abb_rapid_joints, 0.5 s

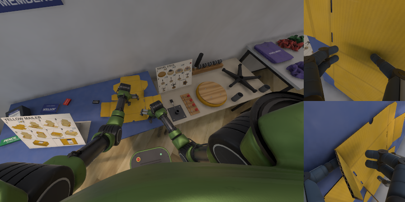R joints -19 -5 94 1 -87 -47, 454 -24 24, 29 61 -74, 29 68 67, 44, tips 0 -32 130, 12 29 130, -12 29 130. L joints -15 23 63 -15 -87 -65, 612 51 37, 15 -42 -89, -8 89 -44, 70, tips 0 44 143, 12 -42 144, -12 -42 144. Torso joints 695. Base. Camera 94 -15 903, 48 -10 -87, -20 -98 0
T_ROB_R: MoveAbsJ [-18.5,-4.8,93.9,0.8,-86.7,-47.4], vmax, fine, tool0;
T_ROB_R: g_MoveTo 44.2;
T_ROB_R: Set_thumb [0.0,-32.4,130.2];
T_ROB_R: Set_index [11.5,28.8,130.2];
T_ROB_R: Set_middle [-11.5,28.8,130.2];
T_ROB_L: MoveAbsJ [-15.3,23.4,62.8,-15.0,-86.5,-64.9], vmax, fine, tool0;
T_ROB_L: g_MoveTo 69.5;
T_ROB_L: Set_thumb [0.0,44.5,143.1];
T_ROB_L: Set_index [11.5,-42.2,144.3];
T_ROB_L: Set_middle [-11.5,-42.2,144.3];
Set_torso [694.7];
Set_base [0.0,0.0,0.0];

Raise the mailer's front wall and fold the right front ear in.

T_ROB_R: MoveAbsJ [-19.9,-5.8,97.8,-0.4,-83.9,-42.9], vmax, fine, tool0;
T_ROB_R: g_MoveTo 30.8;
T_ROB_R: Set_thumb [0.0,-24.7,129.0];
T_ROB_R: Set_index [11.5,29.1,130.3];
T_ROB_R: Set_middle [-11.5,29.1,130.3];
T_ROB_L: MoveAbsJ [-14.9,23.6,59.7,-13.1,-83.8,-64.8], vmax, fine, tool0;
T_ROB_L: g_MoveTo 72.5;
T_ROB_L: Set_thumb [0.0,48.1,144.3];
T_ROB_L: Set_index [11.5,-42.4,144.3];
T_ROB_L: Set_middle [-11.5,-42.4,144.3];
Set_torso [693.9];
